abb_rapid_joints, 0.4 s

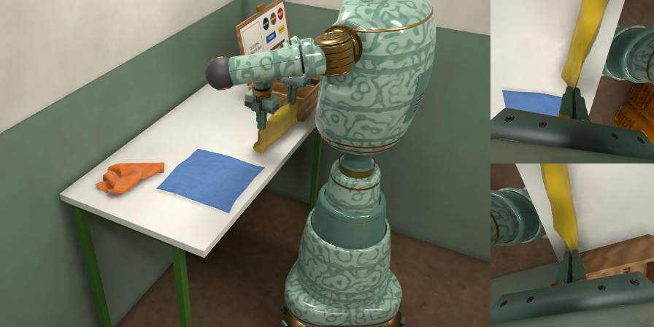R joints 31 31 -56 122 94 -138 33, 315 -133 116, -1 0 -100, 100 -8 -1, 4. L joints 82 27 -112 115 92 -84 25, 333 87 116, 0 0 -100, -100 7 0, 2. Torso joints 420. Base. Camera -387 1530 1075, 39 -72 -57, -88 -48 0
T_ROB_R: MoveAbsJ [30.8,31.2,-55.8,122.0,94.2,-137.5,33.0], vmax, fine, tool0;
T_ROB_R: g_MoveTo 3.8;
T_ROB_L: MoveAbsJ [81.7,26.5,-111.9,114.9,91.7,-83.6,24.6], vmax, fine, tool0;
T_ROB_L: g_MoveTo 2.2;
Set_torso [420.1];
Set_base [0.0,0.0,0.0];

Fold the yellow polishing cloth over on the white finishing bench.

T_ROB_R: MoveAbsJ [30.5,31.1,-55.6,121.7,93.6,-137.2,32.3], vmax, fine, tool0;
T_ROB_R: g_MoveTo 6.0;
T_ROB_L: MoveAbsJ [81.5,26.6,-112.0,114.6,91.5,-83.4,24.3], vmax, fine, tool0;
T_ROB_L: g_MoveTo 0.0;
Set_base [-0.2,0.2,0.0];
